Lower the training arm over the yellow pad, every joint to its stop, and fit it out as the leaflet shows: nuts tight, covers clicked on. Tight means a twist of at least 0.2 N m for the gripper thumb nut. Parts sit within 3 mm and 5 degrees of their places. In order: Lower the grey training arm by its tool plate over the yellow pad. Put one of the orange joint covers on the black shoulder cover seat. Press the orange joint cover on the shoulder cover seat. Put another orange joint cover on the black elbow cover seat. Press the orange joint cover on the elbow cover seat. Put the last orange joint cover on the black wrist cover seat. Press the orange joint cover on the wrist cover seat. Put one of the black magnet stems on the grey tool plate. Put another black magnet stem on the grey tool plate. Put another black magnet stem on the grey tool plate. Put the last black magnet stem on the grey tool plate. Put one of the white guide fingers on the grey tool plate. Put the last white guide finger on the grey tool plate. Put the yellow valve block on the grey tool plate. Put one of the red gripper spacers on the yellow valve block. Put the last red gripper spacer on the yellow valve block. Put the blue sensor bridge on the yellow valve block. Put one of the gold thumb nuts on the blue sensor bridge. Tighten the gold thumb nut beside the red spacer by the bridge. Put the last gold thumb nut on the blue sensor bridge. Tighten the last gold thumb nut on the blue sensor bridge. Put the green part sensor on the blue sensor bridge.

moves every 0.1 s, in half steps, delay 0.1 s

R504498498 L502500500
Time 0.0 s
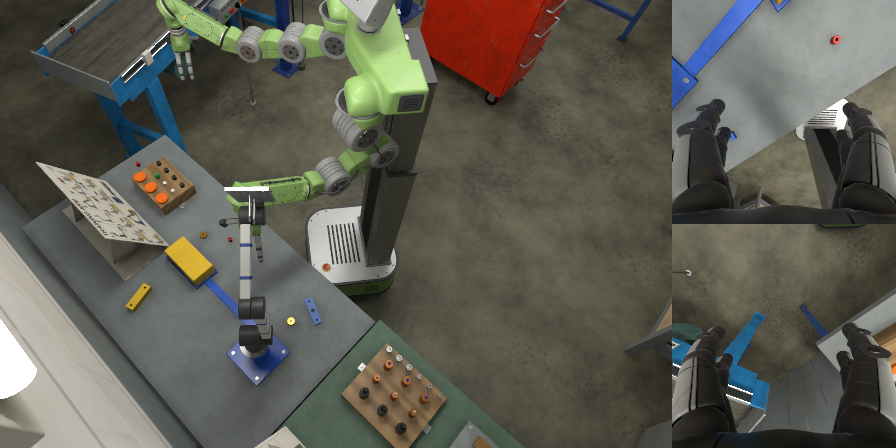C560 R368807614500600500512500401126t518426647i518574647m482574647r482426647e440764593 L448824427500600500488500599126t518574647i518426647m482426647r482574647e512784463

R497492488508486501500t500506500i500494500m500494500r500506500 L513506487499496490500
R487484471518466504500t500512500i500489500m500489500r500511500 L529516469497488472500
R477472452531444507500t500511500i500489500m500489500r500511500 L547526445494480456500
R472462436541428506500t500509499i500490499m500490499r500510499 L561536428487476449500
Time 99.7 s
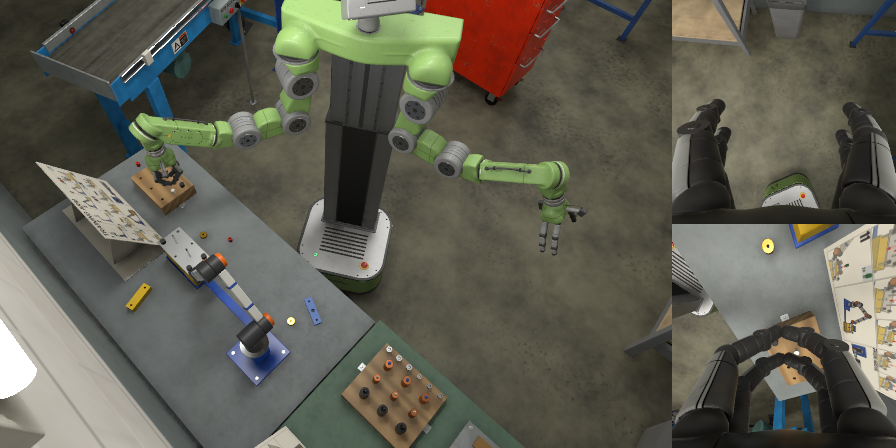C560 R371817479500600501410500456000t519492645i518504644m482506645r482493645e437782506 L694806425542587473438505422126t518574647i518426647m482426647r482574647e610784481

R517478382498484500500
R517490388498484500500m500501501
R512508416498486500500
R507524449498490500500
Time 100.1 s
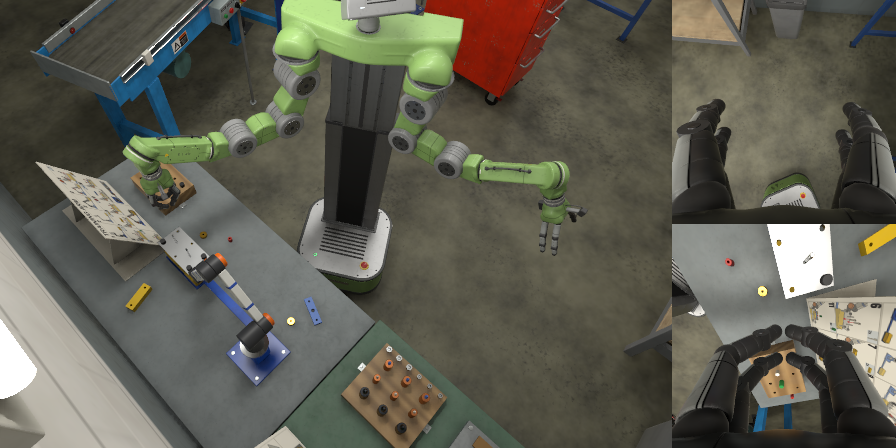C560 R375812453500600501417500445002t519491646i518509646m482510646r482490646e435777493 L694806425542587473438505422126t518574647i518426647m482426647r482574647e610784481

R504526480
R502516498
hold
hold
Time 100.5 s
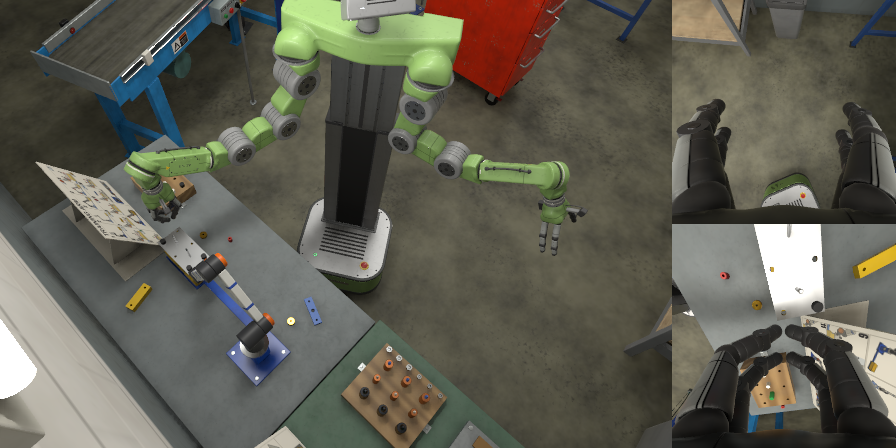C560 R376817446500600500419500441002t519491646i518509646m482510647r482490646e434780489 L694806425542587473438505422126t518574647i518426647m482426647r482574647e610784481

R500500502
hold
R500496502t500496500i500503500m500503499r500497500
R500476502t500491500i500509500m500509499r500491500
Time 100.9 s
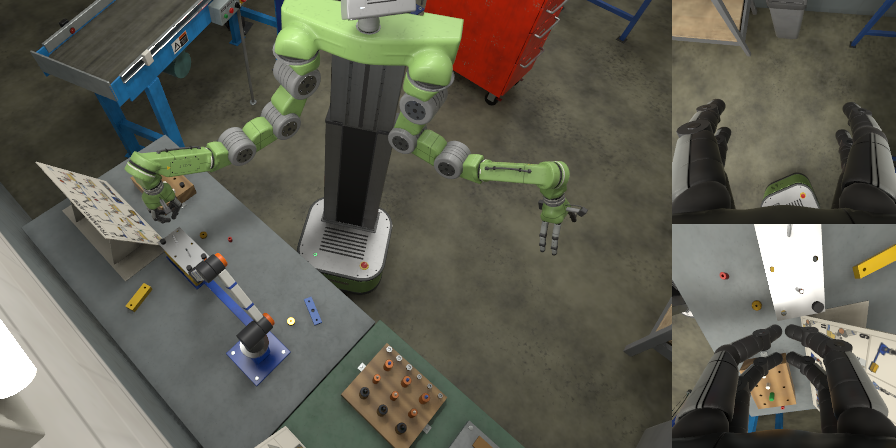C560 R376817446500600500419500441002t519491646i518509646m482510647r482490646e434781489 L694806425542587473438505422126t518574647i518426647m482426647r482574647e610784481

R499458506t500488500i500512500m500512500r500488500
R498460520500502500500
R496478541500506500500
R492504565500510500500
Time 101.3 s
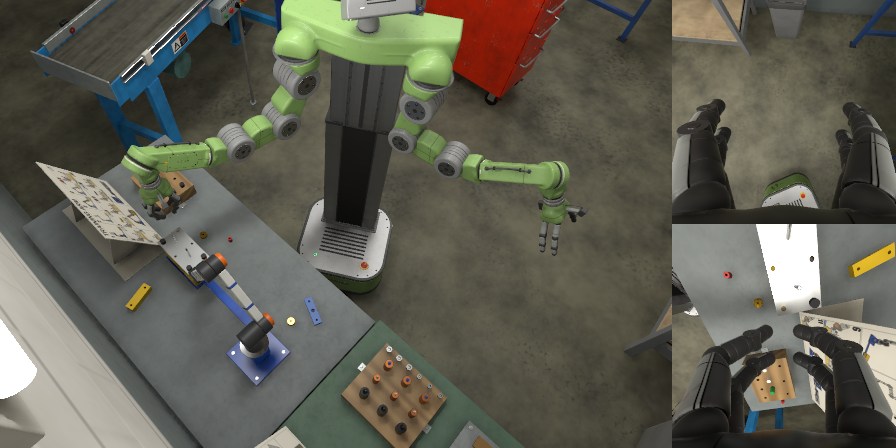C560 R376811447500600500419500442024t519479646i518520646m482520646r482480646e434776490 L694806425542587473438505422126t518574647i518426647m482426647r482574647e610784481

R488526586500512500500
R485544600500514500500
R486552604500516498500
R486556604502516498500
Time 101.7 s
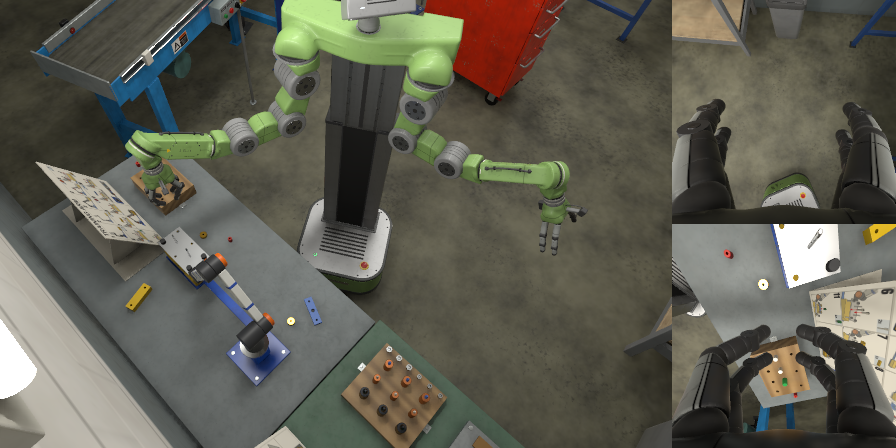C560 R373815464499600499414499449028t519478646i518522646m482522647r482478646e436781499 L694806425542587473438505422126t518574647i518426647m482426647r482574647e610784481

R486556604502516500500
R486558604502516500500
R488560602500516500500
R487564598500516500500
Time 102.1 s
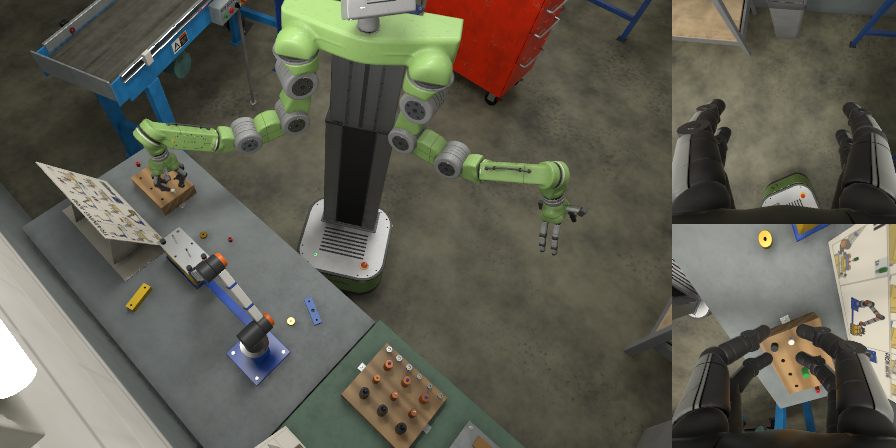C560 R370828487500600500408500460028t519478646i518522646m482522647r482478646e438792510 L694806425542587473438505422126t518574647i518426647m482426647r482574647e610784481

R488568588502516500500
R492568561502512500500
R495564535500508502500
R499554514
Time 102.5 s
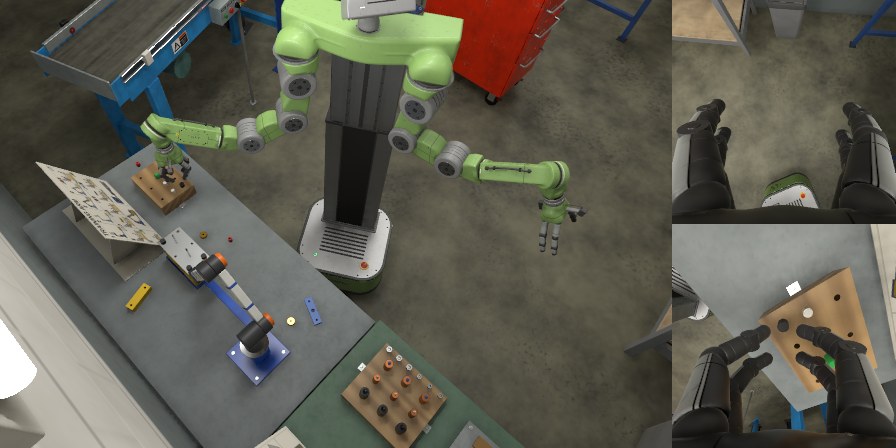C560 R368842504501600500405501470028t519478646i518522646m482522647r482478646e440801517 L694806425542587473438505422126t518574647i518426647m482426647r482574647e610784481

R500542504
R500526502
R502512502
hold
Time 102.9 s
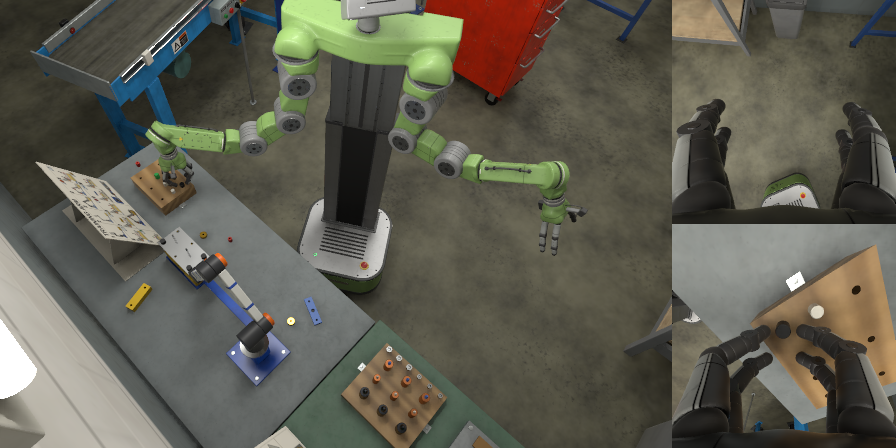C560 R367852506500600500404500472028t519478646i518522646m482522647r482478646e441805518 L694806425542587473438505422126t518574647i518426647m482426647r482574647e610784481

hold
Re504462500
R500500502
Rt500502500i500497500m500497500r500502500
R500502502t500504500i500495500m500495500r500504500
R500502502502500500500m500495500
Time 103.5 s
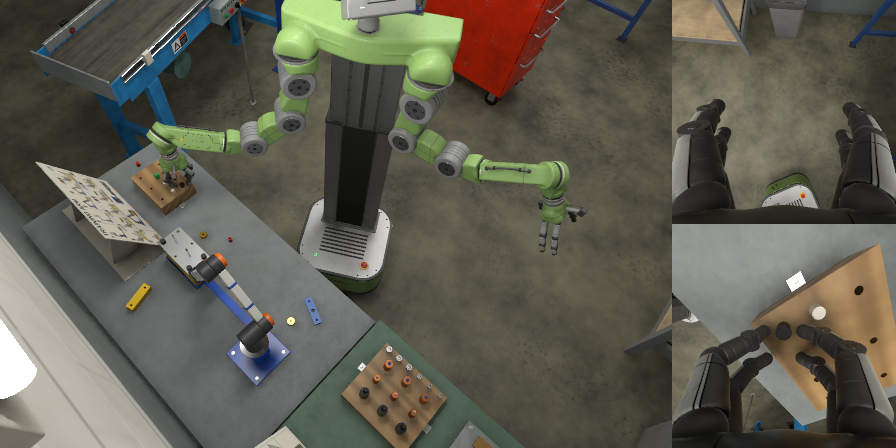C560 R367852506500600500404500472027t519478646i518521646m482521647r482478646e442806518 L694806425542587473438505422126t518574647i518426647m482426647r482574647e610784481

Rt500504500i500495500m500495500r500504500
R500500502t500504500i500495500m500495500r500504500
Rt500504500i500495500m500495500r500504500
Rt500502500i500498500m500495500r500504500
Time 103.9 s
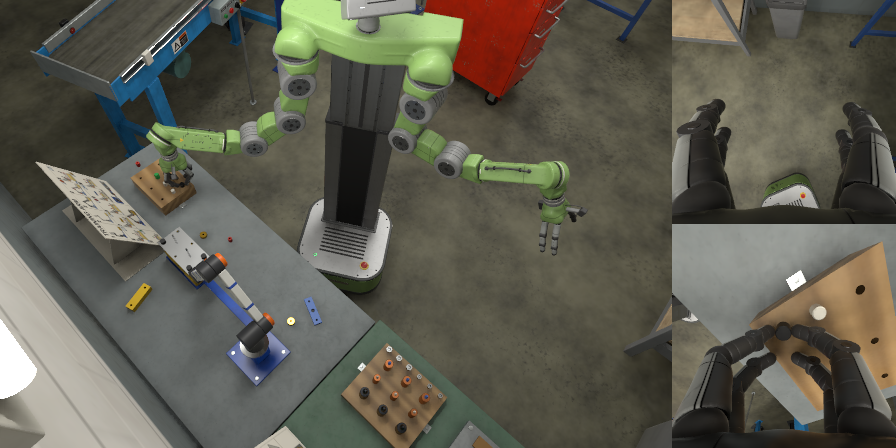C560 R367853506500600501404500472016t519484646i518516647m482515647r482483646e442806518 L694806425542587473438505422126t518574647i518426647m482426647r482574647e610784481

Rt500499500i500500499m500496500r500504501
Rr500504501
Rt500501500i500498500m500499500r500502500
R500498502t500508498i500489497m500490496r500508496
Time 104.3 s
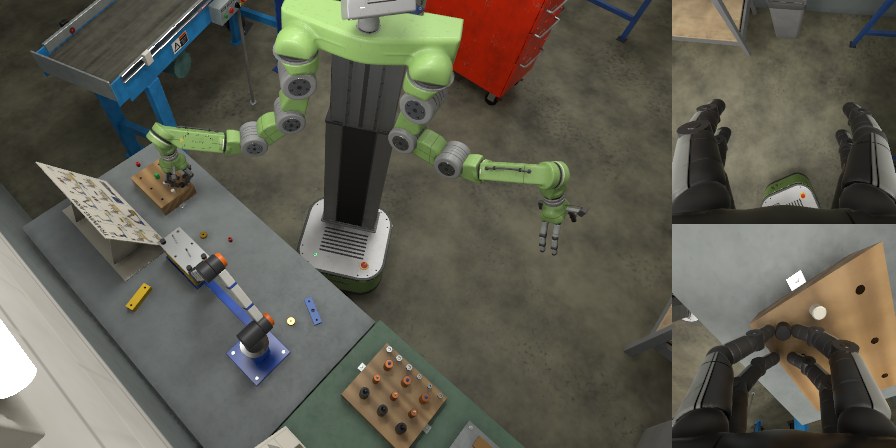C560 R367853506500600501404500472016t519483647i518515646m482510647r482487647e442806518 L694806425542587473438505422126t518574647i518426647m482426647r482574647e610784481

R500490502t500515494i500479491m500481490r500517491
R500480502t500519491i500473486m500477486r500522487
R500458502m500481489r500519490
R500436502m500481490r500519490
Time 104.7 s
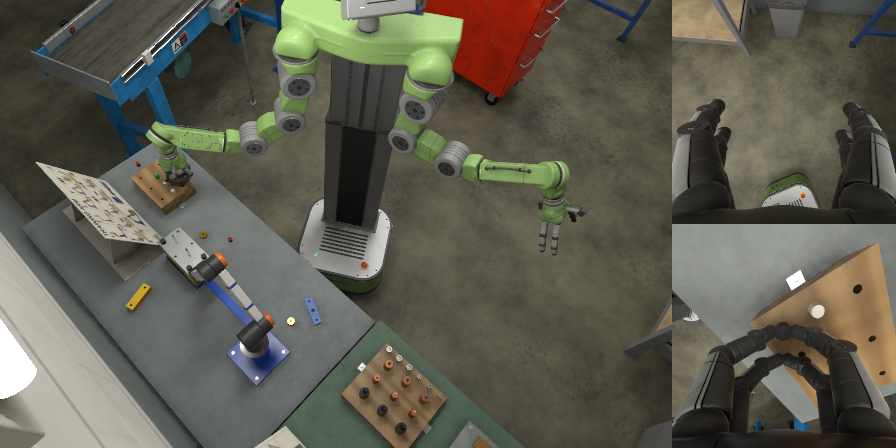C560 R367851506500600501404500472012t519486646i518513646m482504644r482493644e441805518 L694806425542587473438505422126t518574647i518426647m482426647r482574647e610784481

R500424500
R501422494500496498500
R504424478500492498500
R506428457500490500500
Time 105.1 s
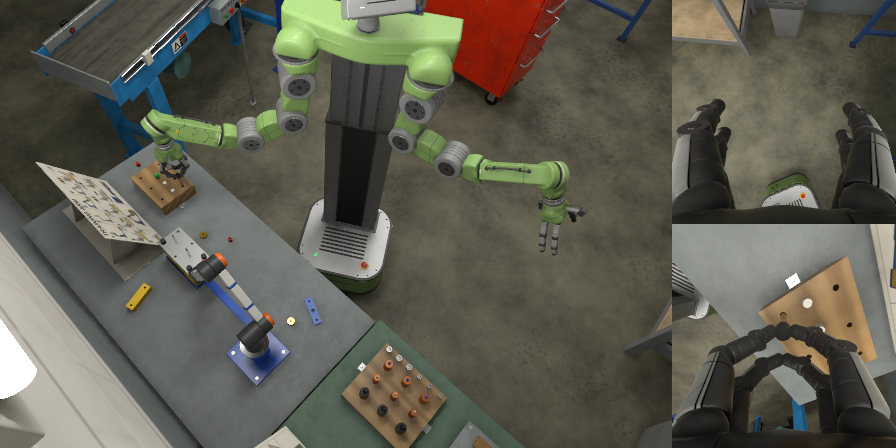C560 R367838506499600501404500471011t519486646i518513646m482503644r482493644e439798518 L694806425542587473438505422126t518574647i518426647m482426647r482574647e610784481

R510434433500488500500
R514440412500484498500
R516448396500482498500
R517454386498482500500
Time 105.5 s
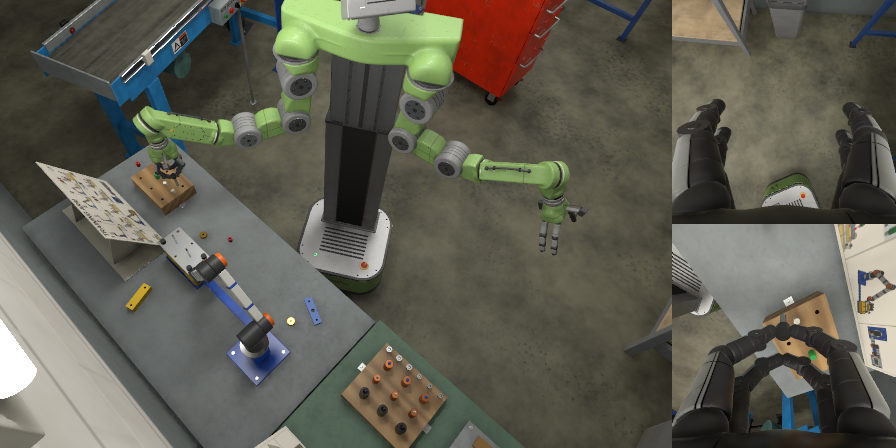C560 R369822492500600501408500462011t519486646i518513646m482503644r482493644e438787512 L694806425542587473438505422126t518574647i518426647m482426647r482574647e610784481

R517460380498484500500
R517468380498484500500
R517478382498482500500
R517490388498484500500
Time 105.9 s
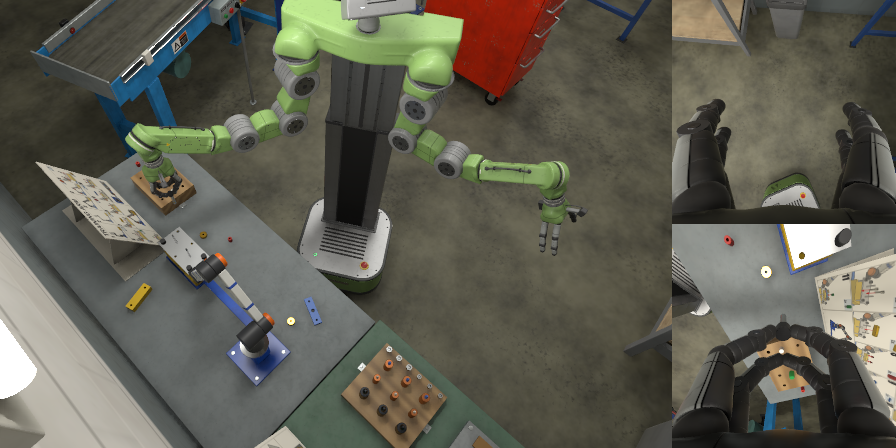C560 R373813466500600501413500450011t519486646i518513646m482503644r482493644e436779500 L694806425542587473438505422126t518574647i518426647m482426647r482574647e610784481

R512508416498488500500
R507524449498490500500
R504526480
R500516498
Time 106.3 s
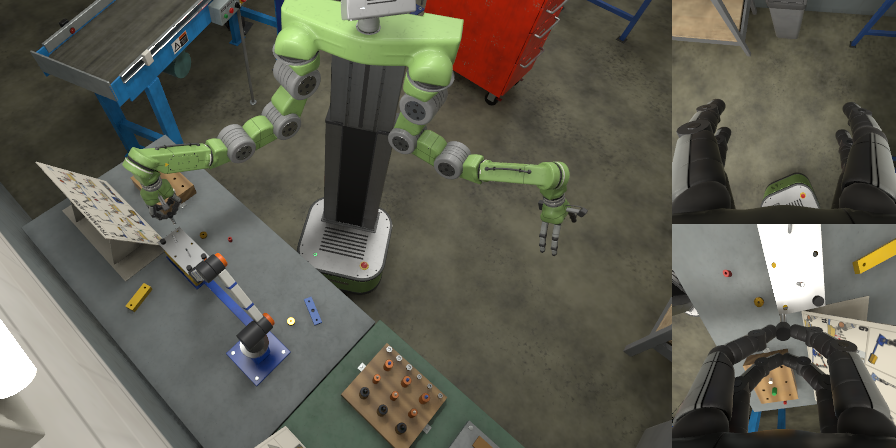C560 R376815447500600501419501442011t519486646i518513646m482503644r482493644e434779489 L694806425542587473438505422126t518574647i518426647m482426647r482574647e610784481

R500506504
hold
hold
hold
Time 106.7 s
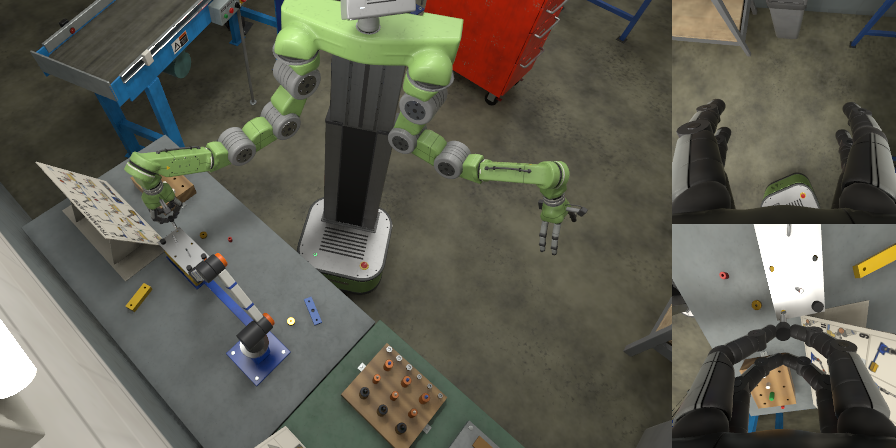C560 R376817446500600500419500441011t519486646i518513646m482503644r482493644e434781489 L694806425542587473438505422126t518574647i518426647m482426647r482574647e610784481

R500512502500500502500
R500524504e506516503
R502528504500498502500e506514503
R500524502e504510504
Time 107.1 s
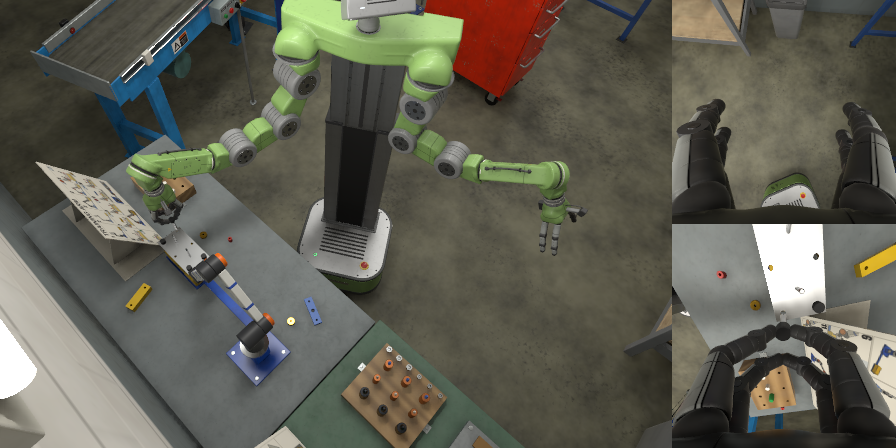C560 R376819446499600501419500441011t519486646i518513646m482503644r482493644e435783489 L694806425542587473438505422126t518574647i518426647m482426647r482574647e610783481

R500520502e502508502
R500516502e502506502
R500518502e504508502
R502522502
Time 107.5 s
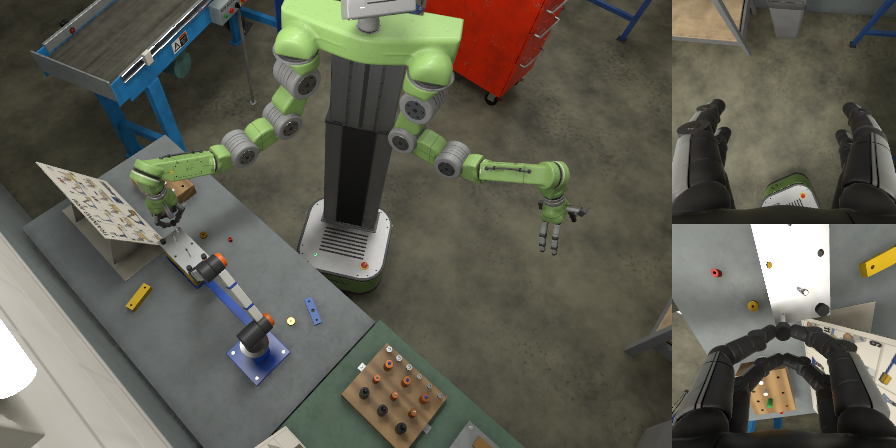C560 R376824446499600501420499441011t519486646i518513646m482503644r482493644e436784490 L694806425542587473438505422126t518574647i518426647m482426647r482574647e610783481

R502532502
R500540502
R500538502
R500532502
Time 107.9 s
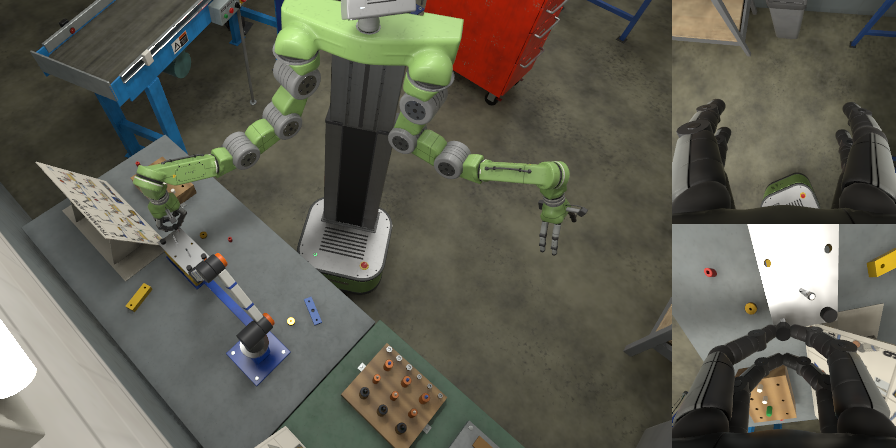C560 R376830446499600501420499441011t519486646i518513646m482503644r482493644e436788490 L694806425542587473438505422126t518574647i518426647m482426647r482574647e610783481

R500522502
R500512502
hold
hold
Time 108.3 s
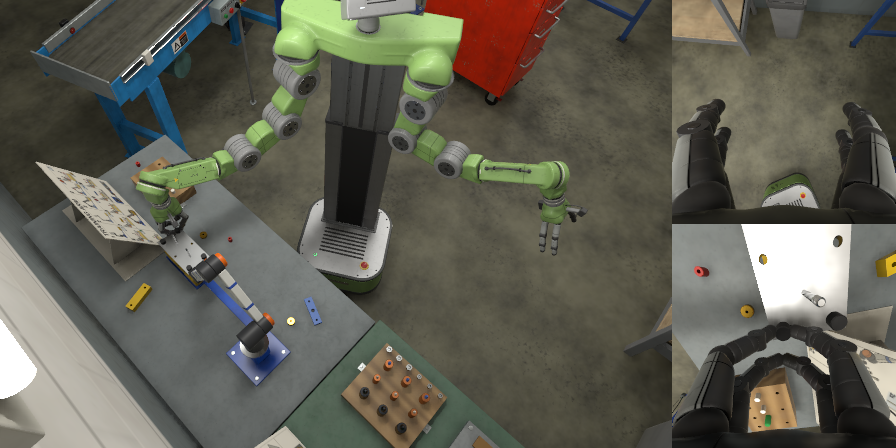C560 R376837446499600501420499441011t519486646i518513646m482503644r482493644e437791491 L694806425542587473438505422126t518574647i518426647m482426647r482574647e610783481

hold
Rt500513495i500479491m500486492r500515493
Rt500505499i500493498m500495498r500505498
Rt500499500i500501500m500501500r500499500
Ri500501500m500501500
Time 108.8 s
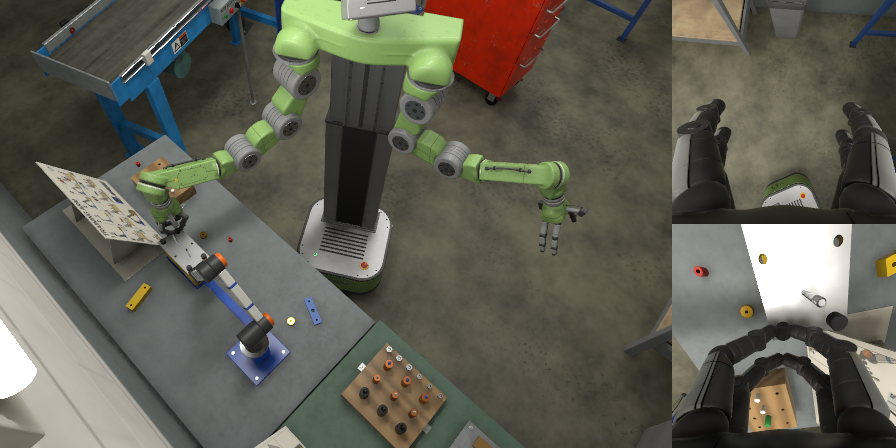C560 R376837446498600501420499441012t519485646i518513646m482504644r482493644e437791491 L694806425542587473438505422126t518574647i518426647m482426647r482574647e610783481

Rt500498500i500502500m500502500r500499500
Rt500498500m500502500r500498500
Rt500495499i500505499m500507500r500494500
R500494502t500496499m500512501r500492501
R500476504500496500500t500498500i500503500m500511502r500492502
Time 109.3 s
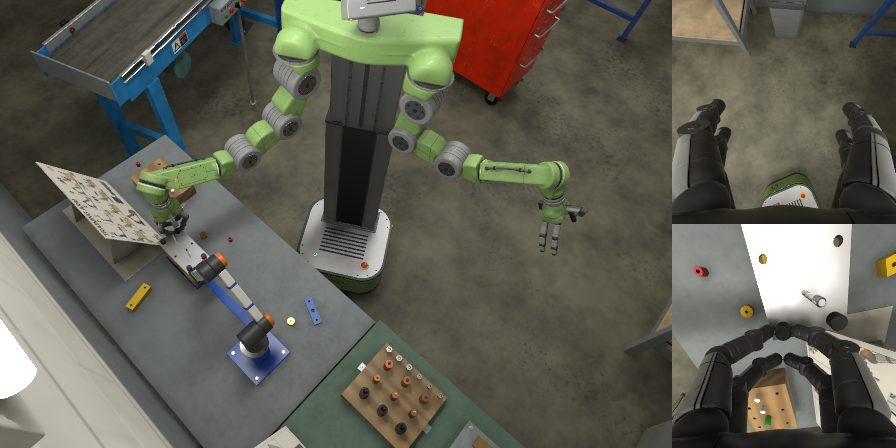C560 R376837446498600501420499441018t519482647i518516647m482507644r482490644e437791491 L694806425542587473438505422126t518574647i518426647m482426647r482574647e610783481

R497458510500490500500m500508502r500494502
R487460529500476500500i500501501
R475474553500462498500m500503500
R461492580502446498500m500502500r500499500
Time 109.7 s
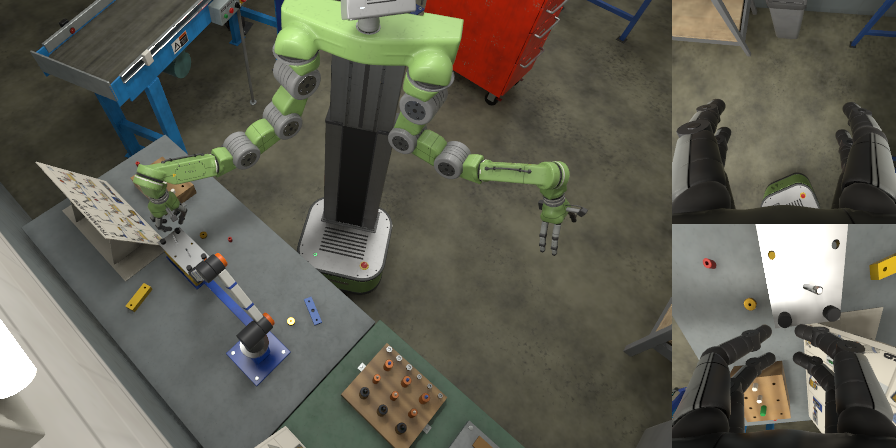C560 R374830448498600500425499433025t519479646i518520647m482519646r482481646e436788492 L694806425542587473438505422126t518574647i518426647m482426647r482574647e610783481

R451506601502436498500r500499500
R446516610500430500500
R446522608500428500500
R448524607502428500500
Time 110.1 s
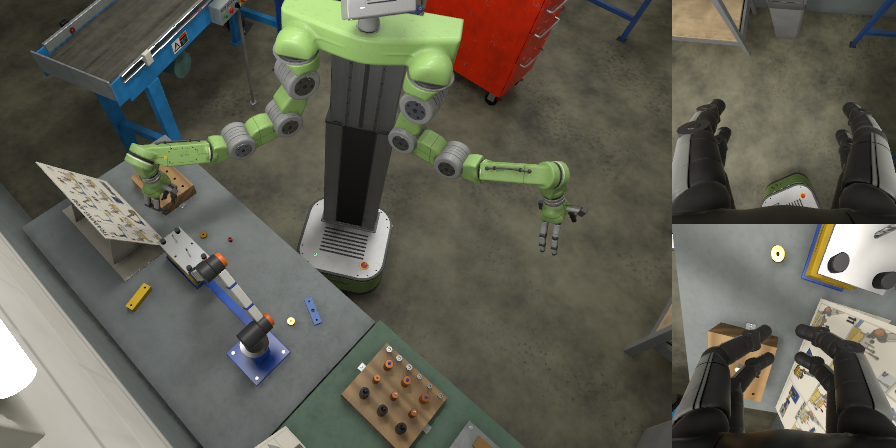C560 R365831468499600500462500407025t519479646i518521647m482520646r482480646e433786501 L694806425542587473438505422126t518574647i518426647m482426647r482574647e610783481

R448524605502428500500
R449530601500430500500
R455538595500434500500
R468548569500446500500
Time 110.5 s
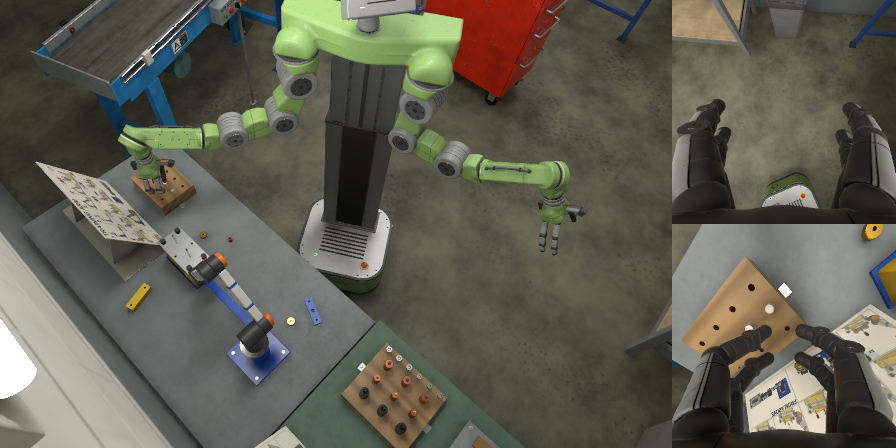C560 R354836488500600500509500400025t519479646i518521647m482520646r482480647e427785510 L694806425542587473438505422126t518574647i518426647m482426647r482574647e610783481

R482554540500462502500
R494552517500480502500
R500542504
R502526498500498502500
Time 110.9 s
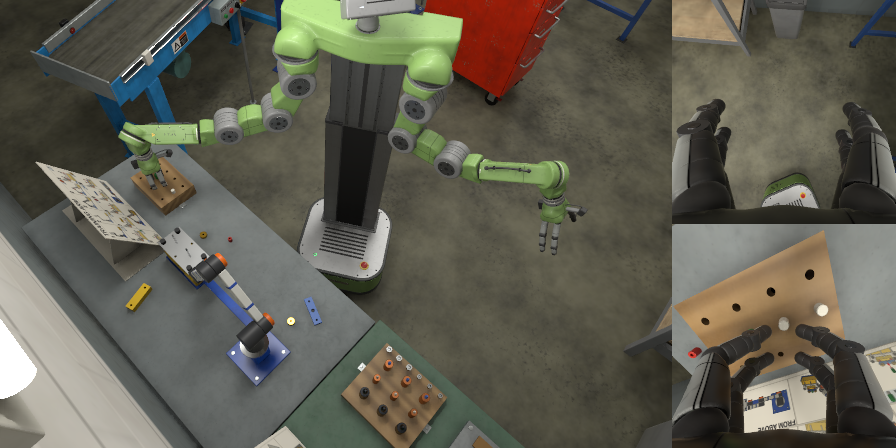C560 R348848501501600500544499410025t519479646i518521647m482520646r482480647e424786515 L694805425542587473438505422126t518574647i518426647m482426647r482574647e610783481

R502512500
R502504500
hold
hold
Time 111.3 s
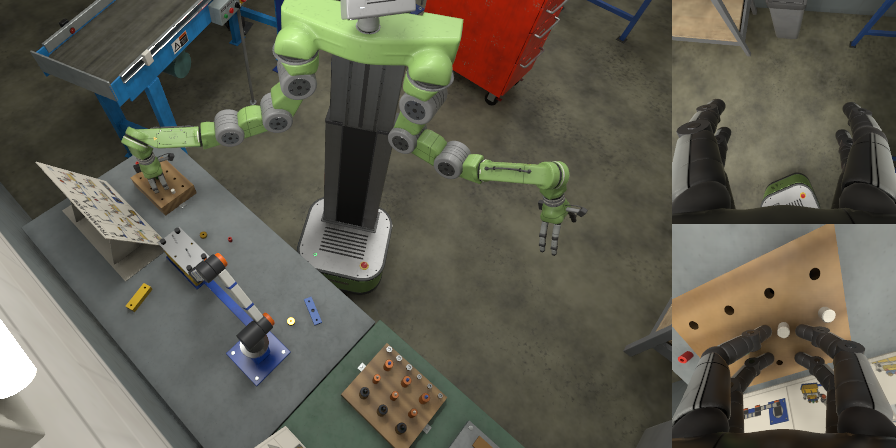C560 R348852501500600500545500410025t519479646i518521647m482520646r482480647e424788515 L694806425542587473438505422126t518574647i518426647m482426647r482574647e610783481

hold
R500500502t500504500i500494500m500496500r500505500
R500500502500502502500
Rt500504500i500494499m500496500r500505500
R502498502500500500500t500504500i500494499m500496500r500505500
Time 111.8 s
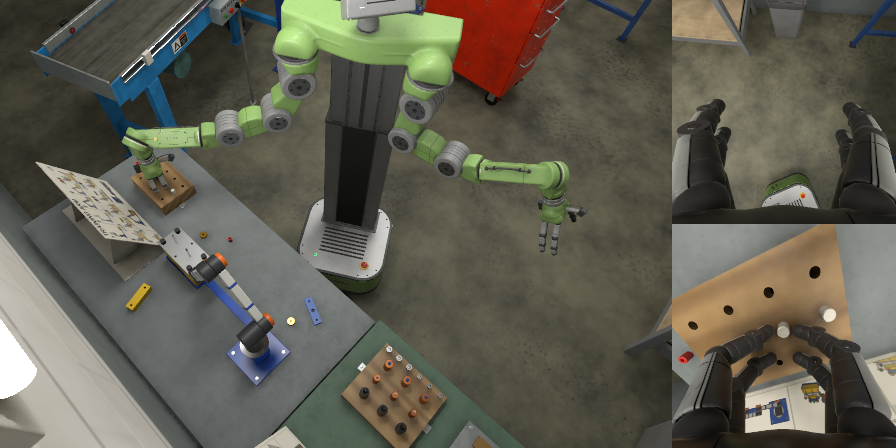C560 R348853501500600500544500410017t519483646i518516647m482517646r482484647e424788515 L694806425542587473438505422126t518574647i518426647m482426647r482574647e610783481

Rt500504500i500494500m500496500r500505500
Rt500504500m500496500r500505500
R500500502t500499500i500501500m500496500r500505500
Rt500499500m500496500r500505500
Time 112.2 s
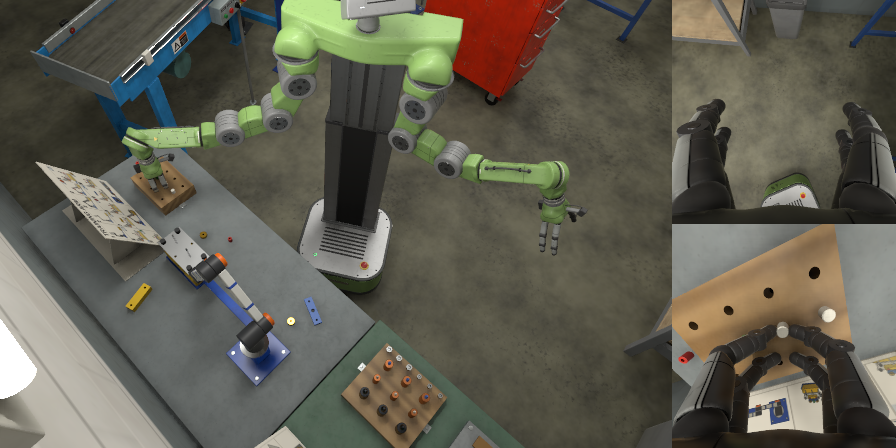C560 R348852501500600500544500410011t519486647i518513647m482513646r482489647e424788515 L694806425542587473438505422126t518574647i518426647m482426647r482574647e610783481

Rm500495500r500505500
R500498502m500495500r500505500
R502490502m500495500
R502478502t500501499i500498499m500499499r500502499
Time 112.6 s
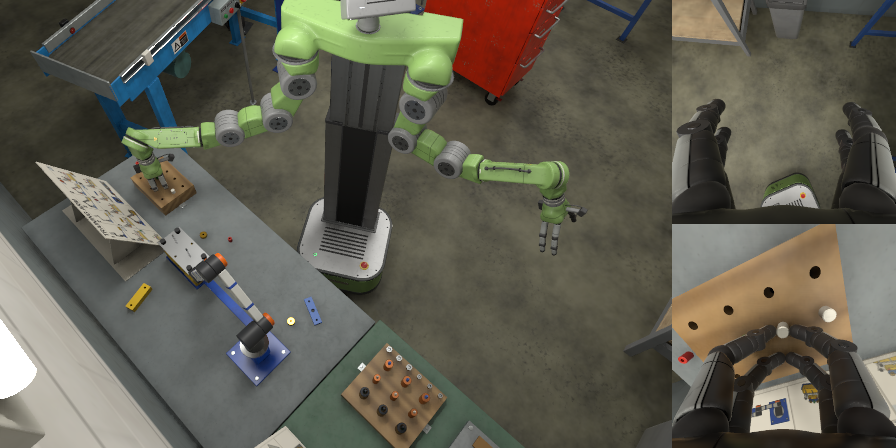C560 R348852501500600500544500410013t519485647i518514647m482508647r482494647e424788515 L694806425542587473438505422126t518574647i518426647m482426647r482574647e610783481

R500458502t500508497i500489496m500491495r500510495
R502440502t500503500i500498500m500497500r500502500
R502430496t500502499i500496499m500495498r500506498
R501430486t500508497i500487495m500487494r500514493
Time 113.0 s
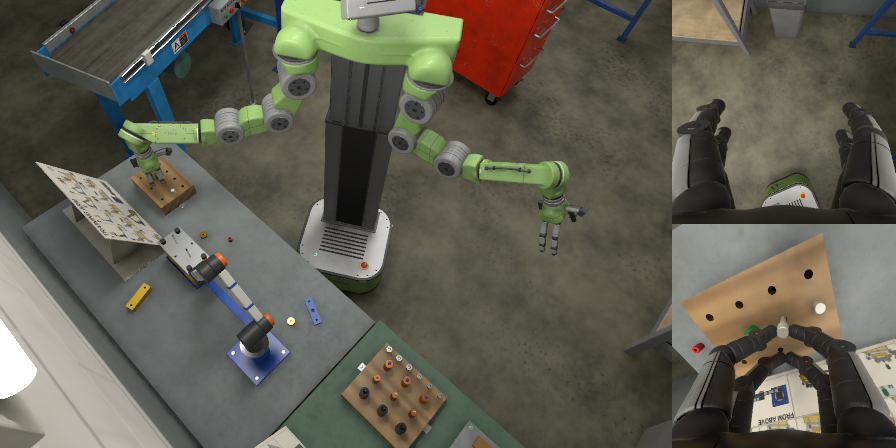C560 R348843501499600500544500410011t519486647i518513647m482508647r482494647e424786515 L694806425542587473438505422126t518574647i518426647m482426647r482574647e610783481

R496438454t500514493i500479489m500479488r500522487e486456475 Le500502500
R491450423t500515493i500478489m500478488r500523486e476454460
R490460396t500515493m500478488r500523487e473458446
R491468382e476456438
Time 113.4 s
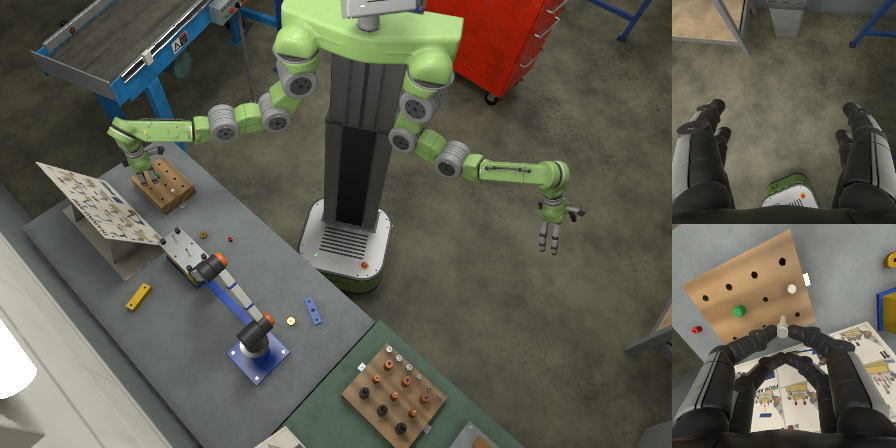C560 R347830488500600500544500410008t519487646i518511646m482506646r482496646e421777510 L694806425542587473438505422126t518574647i518426647m482426647r482574647e610784481

R494470378e476456434 Le500498500
R502472377
R515472380
R527470383
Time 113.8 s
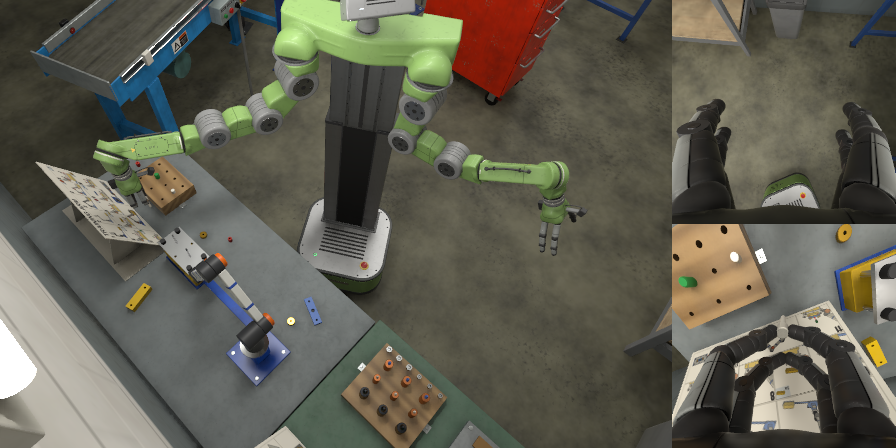C560 R346825462500600501544500410008t519487646i518511646m482506646r482496646e416768496 L694806425542587473438505422126t518574647i518426647m482426647r482574647e610784481

R542472390
R552472397
R567472403
R578472408
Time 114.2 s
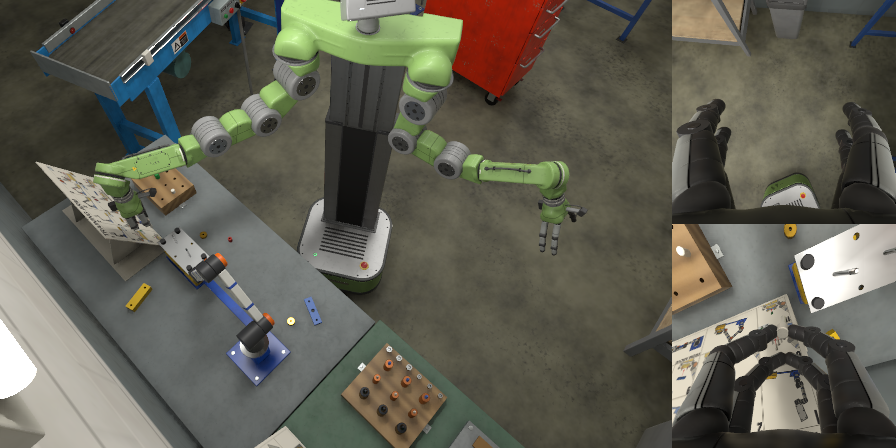C560 R356819437500600501544501410008t519487646i518511646m482506646r482496646e418762483 L694806425542587473438505422126t518574647i518426647m482426647r482574647e610784481

R584480414
R581490424
R563510446
R539526468
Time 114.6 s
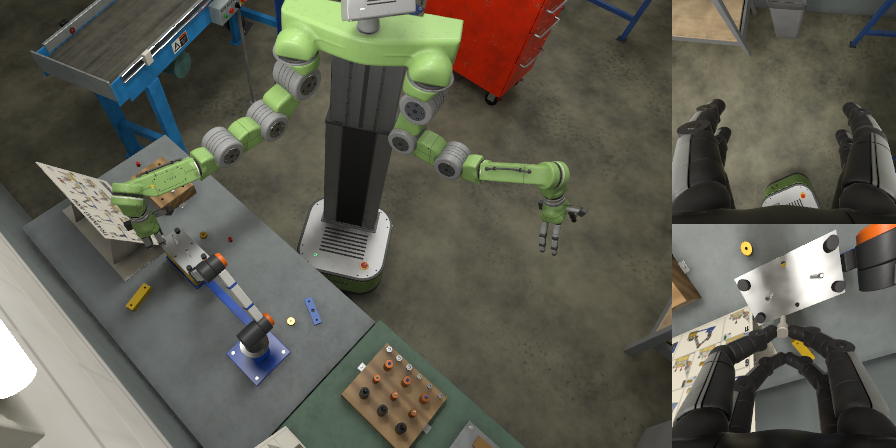C560 R373816419499600500544500410008t519487646i518511646m482506646r482496646e427763473 L694806425542587473438505422126t518574647i518426647m482426647r482574647e610784481

R517524488
R504514500
R500506502
hold
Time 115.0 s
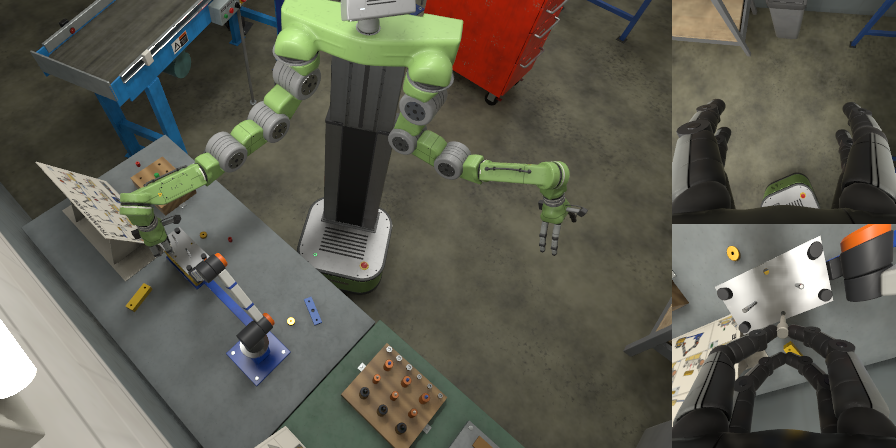C560 R376820416500600500544500410008t519487646i518511646m482506646r482496646e430766471 L694806425542587473438505422126t518574647i518426647m482426647r482574647e610784481

hold
hold
hold
R500510504
R502520504498500502500
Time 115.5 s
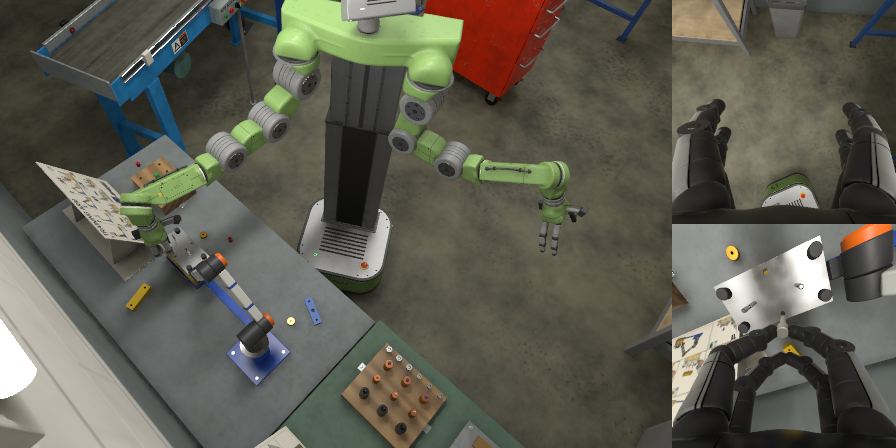C560 R376820416500600500544500410008t519487646i518511646m482506646r482496646e430766471 L694806425542587473438505422126t518574647i518426647m482426647r482574647e610784481

R502524504498500504500
R500522504
R500524504
R500524502
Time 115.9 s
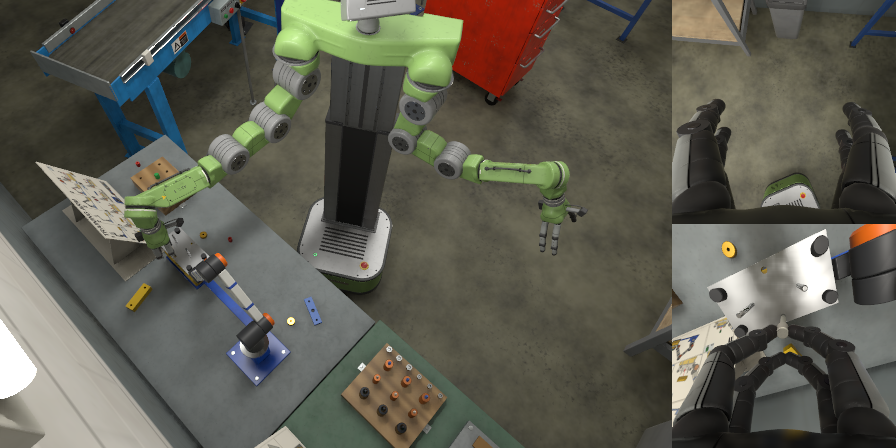C560 R376825416498600499544500410008t519487646i518511646m482506646r482496646e431770472 L694806425542587473438505422126t518574647i518426647m482426647r482574647e610784481

R500532502
R500536502
R502532502
R502524502
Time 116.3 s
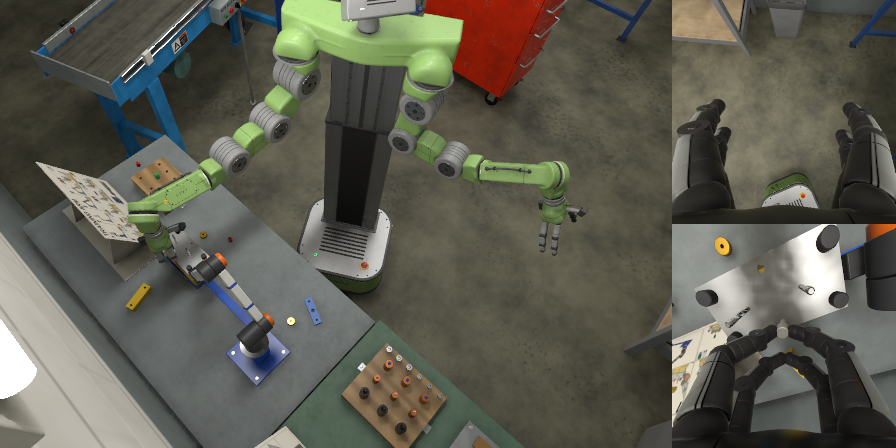C560 R376832416498600500544500410008t519487646i518511646m482506646r482496646e431773472 L694806425542587473438505422126t518574647i518426647m482426647r482574647e610784481

R500516502
R500510502
hold
hold
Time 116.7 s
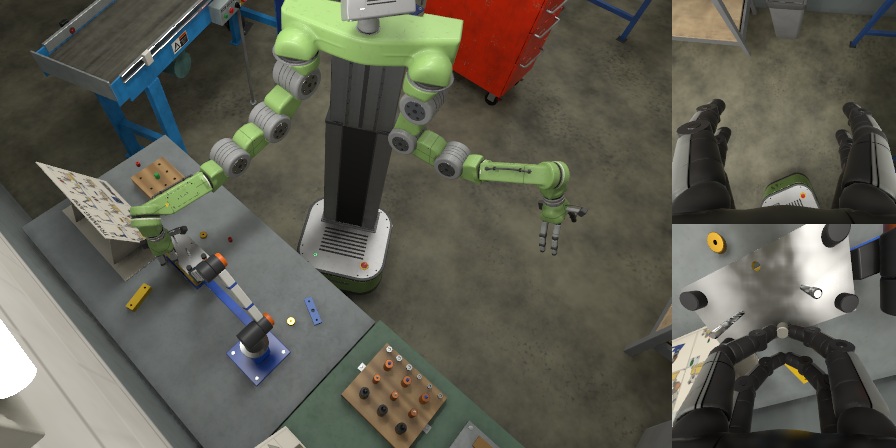C560 R376837416498600499544500410008t519487646i518511646m482506646r482496646e431774472 L694806425542587473438505422126t518574647i518426647m482426647r482574647e610784481

hold
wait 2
R500498504
hold
hold
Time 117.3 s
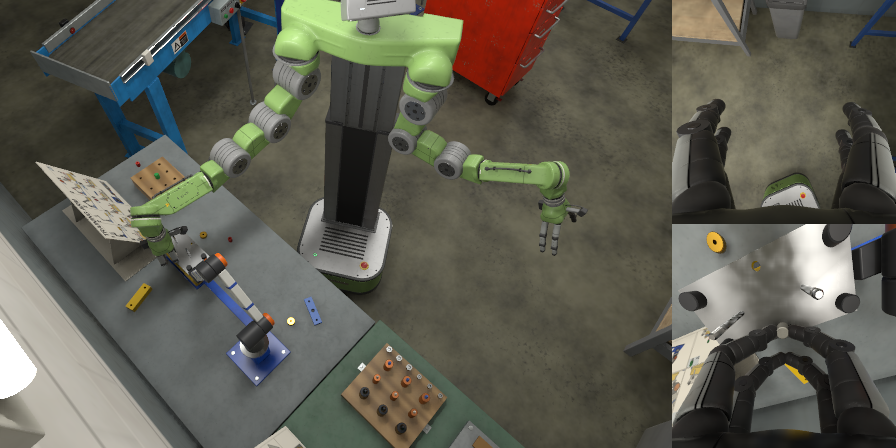C560 R376837416498600499544500410008t519487646i518511646m482506646r482496646e431775472 L694806425542587473438505422126t518574647i518426647m482426647r482574647e610784481

hold
R502496504t500508497i500489496m500488495r500512494
Rt500501500i500499500m500499500r500501500e498490498
Rt500499500i500501500m500501500r500499500
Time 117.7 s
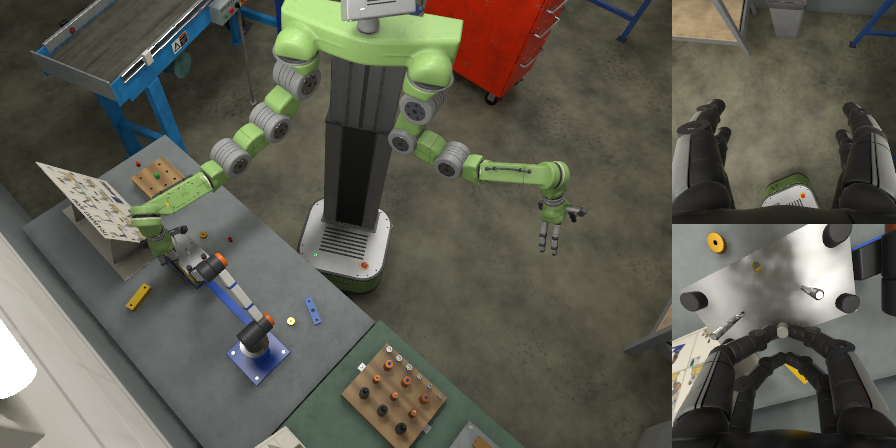C560 R376836417498600499544500410009t519487646i518511646m482507646r482496646e432775473 L694806425542587473438505422126t518574647i518426647m482426647r482574647e610784481

Rt500498500i500501500m500501500r500499500
Rt500498499i500501499m500502499r500499499
Rt500498499i500502499m500502499r500498499
Rt500493500i500507500m500511500r500489500
